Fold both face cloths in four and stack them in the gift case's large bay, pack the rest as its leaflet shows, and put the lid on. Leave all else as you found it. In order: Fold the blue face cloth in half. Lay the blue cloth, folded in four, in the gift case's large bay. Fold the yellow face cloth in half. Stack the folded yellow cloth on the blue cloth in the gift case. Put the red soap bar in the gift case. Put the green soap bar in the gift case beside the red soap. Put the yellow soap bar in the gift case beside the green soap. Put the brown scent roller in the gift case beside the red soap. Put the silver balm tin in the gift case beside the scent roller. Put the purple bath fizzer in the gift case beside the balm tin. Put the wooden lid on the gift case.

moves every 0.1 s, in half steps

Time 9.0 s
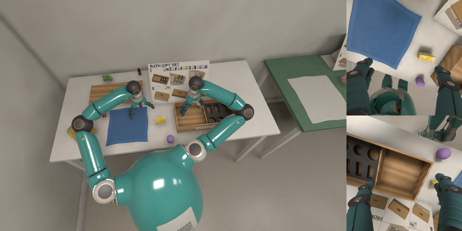C560 R529724391501600500411501453126t500425646i512574647m488574647e593694366 L451725386500600500589500547126t500575645i512426647m488426647e392681343

hold
R500496500 L500496500
R502484499e500498507 L502484499e501494502
R502468499e498488508 L502468499e501484502
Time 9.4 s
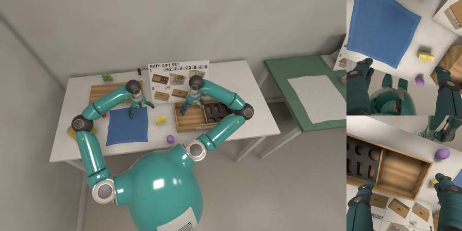C560 R529721391501600500411501454126t500425646i512574647m488574647e593694366 L451722386500600501589499547126t500575645i512426647m488426647e393680343

R499456498503500501500e498474508 L500454500503500501500e504474500
R499448498e495466508 L499444498e508466497
R500448500501500502500e497462502 L501448497e508462495
R502460499e501462497 L502460499e507464496
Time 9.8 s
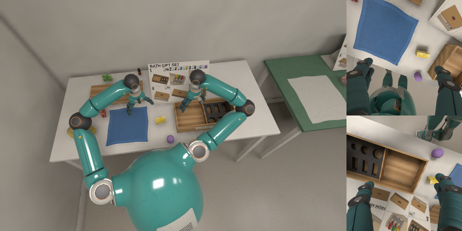C560 R529711390500600501411501454126t500425646i512574647m488574647e592687368 L451711386500600502589499547126t500575645i512426647m488426647e394673342

R502460499e501456494 L502458499501500502500e507460493
R499456498e502450492 L500454500e508456490
R499460498e504450491 L499460498e507458489
R500458500503500501500e504448488 L499460498e509458487
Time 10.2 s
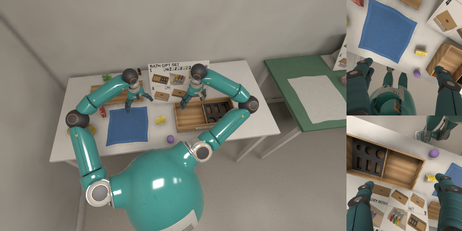C560 R529702390500600501411501454126t500425646i512574647m488574647e592677366 L452702386499600502589500547126t500575645i512426647m488426647e396664340

R500456500e505444485 L502456499e512454485
R502458499e503440482 L502458499e513454483
R500464500e502438480 L500466500e513460483
R498466501e500434478 L498468501e514464481
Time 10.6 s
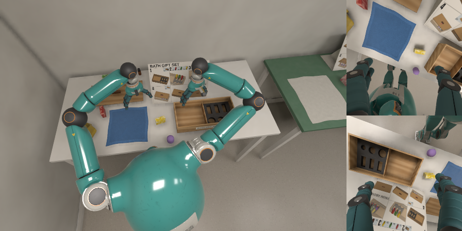C560 R529694390500600502411501454126t500425646i512574647m488574647e593664362 L452694385499600502588500547126t500575645i512426647m488426647e398655336

R498474501497500499500e500430474 L498476504499500498500e518468479
R498486504496500498500e498434475 L498490504e517480482
R499502506e494462487 L498508504497500499500
R499506506e496490498 L498512504
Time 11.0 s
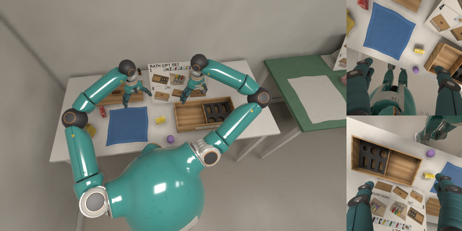C560 R529691391501600500411501454126t500425646i512574647m488574647e593651358 L451692386500600500588500547126t500575645i512426647m488426647e402650333

Re497504502
hold
hold
E571500
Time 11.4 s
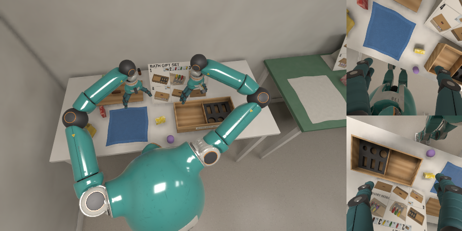C560 R529691391501600500411501454126t500425646i512574647m488574647e592652358 L451692386500600501589500547126t500575645i512426647m488426647e402651333

R500498500500500500500
hold
hold
R501498497
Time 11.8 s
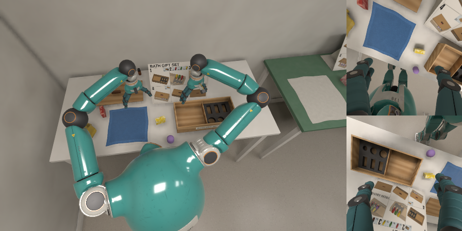C560 R529691391501600500411501454126t500425646i512574647m488574647e592652358 L451692386500600501589500547126t500575645i512426647m488426647e402651333

hold
E505502
E524509
E554521
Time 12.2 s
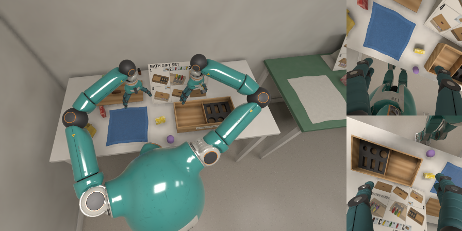C560 R529691391501600500411501454126t500425646i512574647m488574647e592652358 L451692386500600501589500547126t500575645i512426647m488426647e402651333

E588534
E615544
E627548
E621546
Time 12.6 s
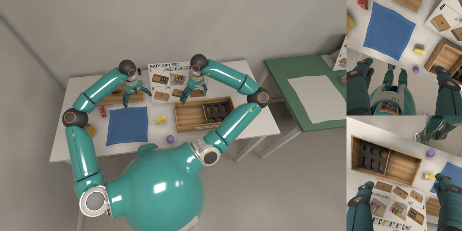C560 R529691391501600500411501454126t500425646i512574647m488574647e592652358 L451692386500600501589500547126t500575645i512426647m488426647e402651333

E598538
E562524
hold
hold
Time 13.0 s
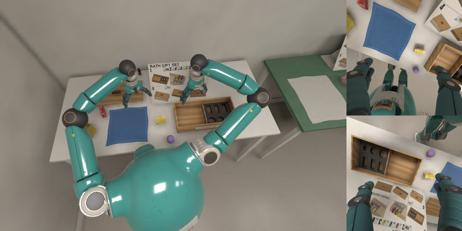C560 R529691391501600500411501454126t500425646i512574647m488574647e592652358 L451692386500600501589500547126t500575645i512426647m488426647e402651333

hold
hold
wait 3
B500503497
B500508491
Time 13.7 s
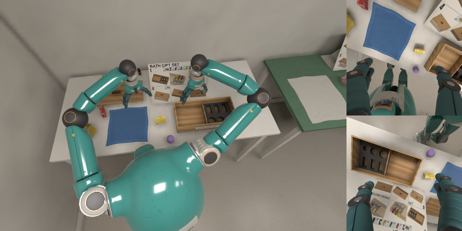C560 R529691391501600500411501454126t500425646i512574647m488574647e592652357 L451692386500600501589500546126t500575645i512426647m488426647e401651333

B500514484
B500519478
B500524473
B500529468
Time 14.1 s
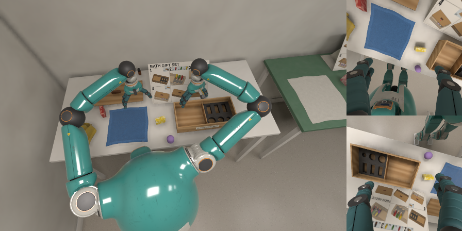C560 R529691383501600500408501460126t500425646i512574647m488574647e590652347 L451692384500600501592500540126t500575645i512426647m488426647e398651335

B500533463
B500535460
B501536459
B501536459
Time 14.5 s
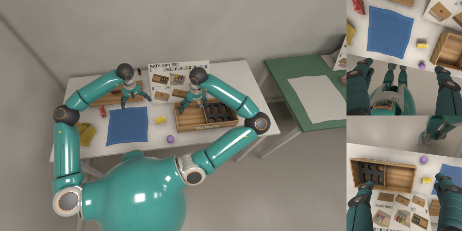C560 R527691370501600500404501472126t500425646i512574647m488574647e584652328 L450691380500600501596500529126t500575645i512426647m488426647e392651338

B501535459
B500534461
B500531464
R500500500 B500527469
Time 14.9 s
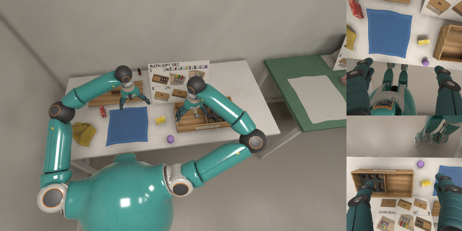C560 R523691358501600500402501483126t500425646i512574647m488574647e575652310 L448691377500600501598500518126t500575645i512426647m488426647e386651342

B500523474
B500518480
B500512486
B500506493
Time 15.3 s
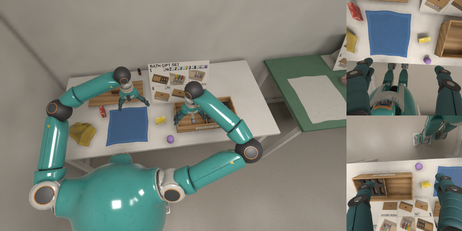C560 R521691353501600500401501488126t500425646i512574647m488574647e570652300 L447691376500600501599500512126t500575645i512426647m488426647e382651344

hold
hold
hold
hold
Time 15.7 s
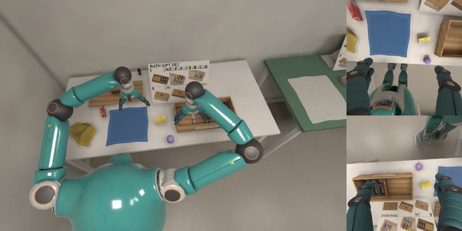C560 R522691353501600499401501488126t500425646i512574647m488574647e570652300 L448692376500600501599500512126t500575645i512426647m488426647e382651344

hold
hold
hold
hold
Re497496496
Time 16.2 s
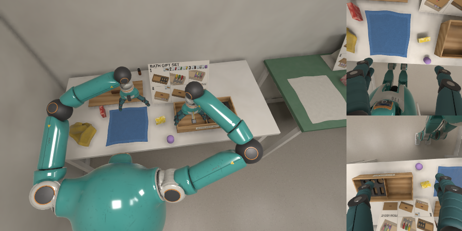C560 R522691353501600499401501488126t500425646i512574647m488574647e570652300 L448691376500600501599500512126t500575645i512426647m488426647e382651344

hold
Re495492493
hold
Re495492493
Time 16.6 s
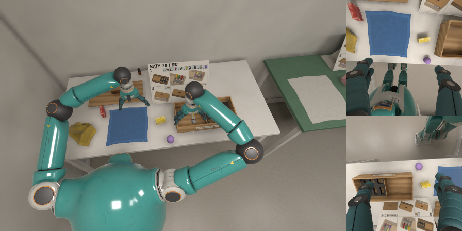C560 R522691353501600499401501488126t500425646i512574647m488574647e569650299 L448691376500600501599500512126t500575645i512426647m488426647e382650344

hold
Re498500498
Re496498498
Re490480487
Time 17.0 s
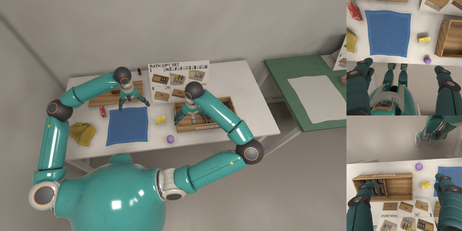C560 R522691353501600499401501488126t500425646i512574647m488574647e569649298 L448692376500600501599500512126t500575645i512426647m488426647e382651344

Re488470482
Re487466478
Re485466478
R500500500e479460477
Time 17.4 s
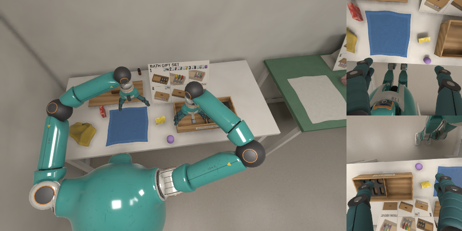C560 R522691353501600499401501488126t500425646i512574647m488574647e566643294 L448691376500600501599500512126t500575645i512426647m488426647e382651344

Re473454477
R500500502t500503500i500497500m500497500e471454474 Lt500497500i500503500m500503500
R500512500500496500500t500512500i500489500m500489500e484474484 L494506497500496500500t500488500i500512500m500512500
R500528498500490500500i500488500m500488500e502502498 L487516494500488500500t500488500i500512500m500512500
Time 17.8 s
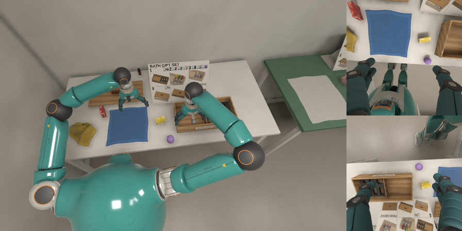C560 R522693353501600499401501486117t500432646i512566647m488566647e561635290 L447692376500600501599500514117t500568646i512434647m488434647e382651344

R502552496500480500500t500510499i500489499m500489499 L473522491500480500500t500490500i500511500m500511500
R504574497500472500500t500507499i500490499m500490499 L461532487500470500500t500493500i500511500m500511500
R502596496500464500500t500506500i500489500m500489500 L450544482500462500500t500494500i500511500m500511500
R500606496500458500500t500506500i500488500m500488500 L442550477500456500500t500494500i500511500m500511500
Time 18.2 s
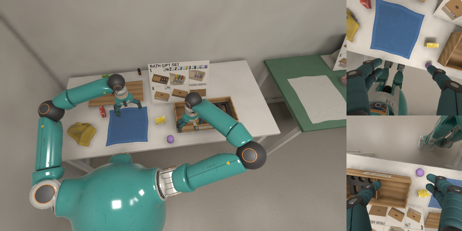C560 R522710352501600499407500464094t500442646i512553647m488553647e566642292 L438700373500600501593500537094t500558646i512447647m488447647e372653345

R493592495500462500500t500506500i500487500m500487500e527556525 L448546480498460500500t500494500i500511500m500511500
R486564496500470500500t500507500i500488500m500488500e534586534 L460536485498468500500t500493500i500511500m500511500
R482548500502474500500t500508500i500488500m500488500e537612541 L465530486498472500500t500492500i500511500m500511500
R476546501500474500500t500509500i500488500m500488500e528618550 L465530486500472500500t500491500i500512500m500512500
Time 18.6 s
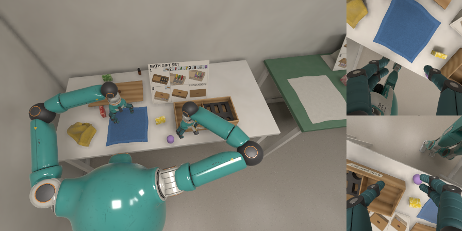C560 R519724351500600500417500444072t500450646i512539647m488539647e573660300 L429708369500600501581499559073t500550646i512460647m488460647e360657343

R455544503500470500500t500509500i500488500m500488500 L456538483500468500500t500491500i500512500m500512500
R433540508500464500500t500509500i500488500m500488500 L448544482500462500500t500491500i500512500m500512500
R410532511500460500500t500509500i500488500m500488500 L442550481498458500500t500492500i500512500m500512500
R391524515500456500500t500512500i500495500m500495500e437578621 L440554479498454500500t500489500i500506500m500506500
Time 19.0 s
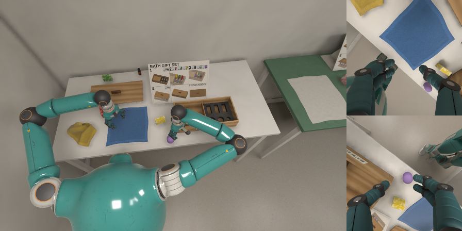C560 R506731353500600500433500426050t500459646i512527647m488527647e571685318 L419716366500600501564499577052t500541646i512472647m488472647e349660340

R381520516500454500500t500512500i500495500m500495500e421540621 L436554476500452500500t500488500i500506500m500506500
R377518515500454500500t500512500e412514612 L437554474500452500500t500488500
R379516516500454500500t500501500e403510599 L439552474500452500500t500498499i500503499m500503499
R379518514500454500500t500510498i500491498m500491498e399502588 L438558476498450502500t500489496i500510497m500510497
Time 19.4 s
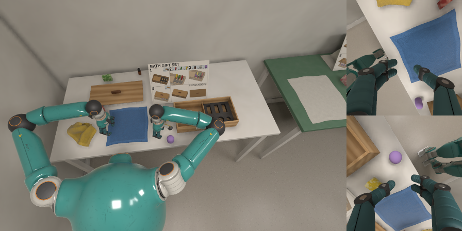C560 R478736357501600499466500406033t500471646i512522647m488522647e552691342 L404730360500600501528499596034t500529646i512478647m488478647e336664334

R385526514500454502500t500505500i500499500m500499500e401510573 L444560479498454500500t500495500i500501500m500501500
R393534515502454502500t500510497i500494498m500494498 L450566480500456500500t500490498i500506499m500506499
R412546512502460502500t500501501i500504501m500504501 L460566485500464500500t500502501i500496501m500496501
R429556507502466502500 L471566488500472500500t500501501
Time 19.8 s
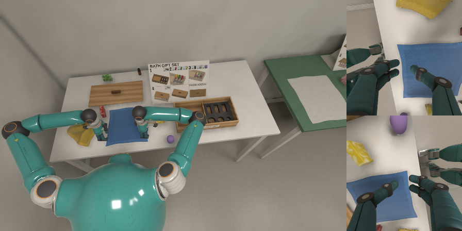C560 R456744359500600500497500400023t500479645i512519646m488519646e531695355 L394744356500600500499500600024t500522644i512481646m488481646e327670329

R453558504500476502500 L481556492500482502500
R473552503500484500500 L489544495500490502500
R490536503500490500500 L494528497500496500500
R496520502 L498516500e500502500
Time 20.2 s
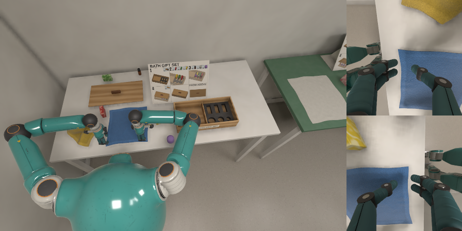C560 R451753360501600500508499400027t500477646i512522647m488522647e525702357 L392752355500600500492500600028t500524646i512478646m488478646e325676328

hold
R500502500 L500500500
hold
hold
R500510498 L498512498500502500500
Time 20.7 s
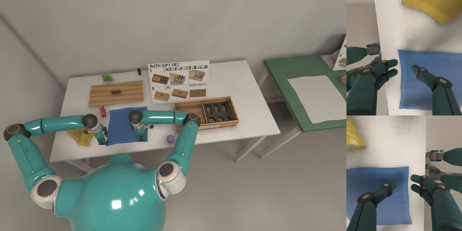C560 R451754360500600500508500400027t500477646i512522647m488522647e525702356 L392753355500600500492500600028t500524646i512478646m488478646e325675328

R500524498502498500500 L498526496500504500500
R500542498502496500500 L499544494500506500500
R500550498500496502500 L499552494500508500500
R500548498500496500500 L499552494500506500500
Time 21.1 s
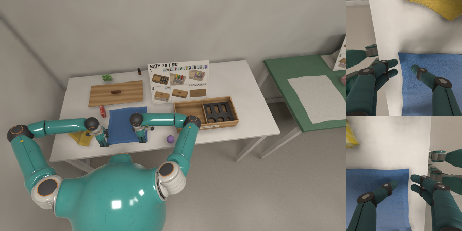C560 R451762359500600500510500401027t500477646i512522647m488522647e525706355 L391761354500600500496500600028t500524646i512478646m488478646e326680328

R500540500 L498542496
R500528500 L498530498
R500518500 L500518500
R500508500 L500508500
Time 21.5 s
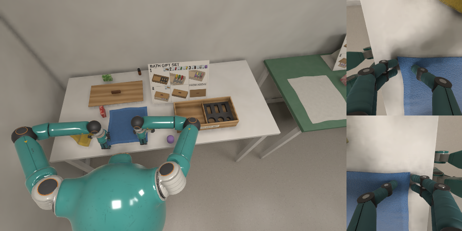C560 R451768359500600501511500401027t500477646i512522647m488522647e525710354 L391768354500600500497500600028t500523646i512478646m488478646e326684329

hold
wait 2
L500502500
R500502500 Lt500499500
R500504500
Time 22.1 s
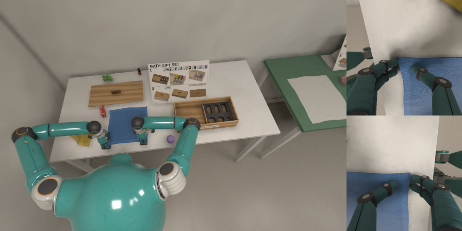C560 R451769359500600501511501401027t500477646i512522647m488522647e525710354 L391768354500600500497500600028t500523646i512478646m488478646e326684329

R500506500 L500504500
hold
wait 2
R500502502t500506500i500495500m500495500 L500504500t500495500i500504500m500504500
R500502504 L500504504
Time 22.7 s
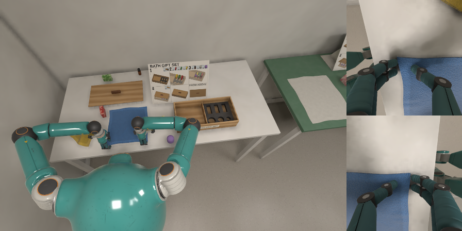C560 R451769359500600501511501401026t500478646i512521647m488521647e525710354 L391768354500600500497500600026t500522645i512479646m488479646e326684329

R499502506i500495500m500495500 L499502506t500495500i500504500m500504500
R499504508t500506500i500495500m500495500 L499502506t500495500i500504500m500504500
R499504508t500505500i500495500m500495500 L499504506t500496500i500504500m500504500
R499502506t500505500i500495500m500495500 L499504506t500496500i500504500m500504500
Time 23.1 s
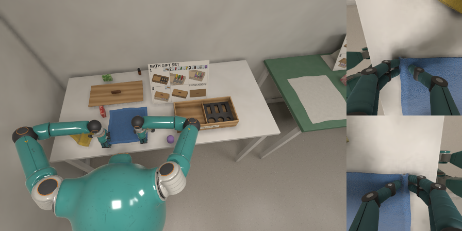C560 R451770361500600501511501401012t500486645i512515647m488515647e525710354 L391768355500600500497500600015t500516645i512484646m488484646e326685329

R499502506t500505500i500495500m500495500 L499502506t500496500i500504500m500504500
R499504508t500505500i500495500m500494500 L499502506t500496500i500505500m500504500
Rt500504500i500494500m500494500 L499504506m500505500
R500502502t500504501i500494500m500494500 Lt500496501i500505500m500505500
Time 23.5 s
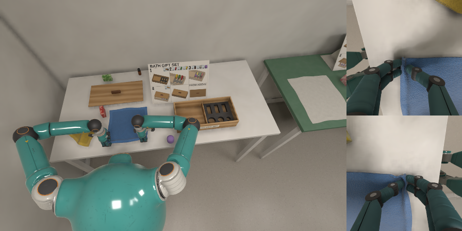C560 R450770362500600501511501401002t500491645i512510647m488510647e525710354 L391768357500600500497500600006t500511645i512488647m488488646e327685329

Rt500502500i500494499m500493499 L500502500i500505500m500505500
Rt500499500i500493499m500492499 Lt500497501i500505500m500505500
Ri500492498m500491498 Lt500499500i500506500m500505500
Rt500500499i500492498m500497498 Li500507499m500506500
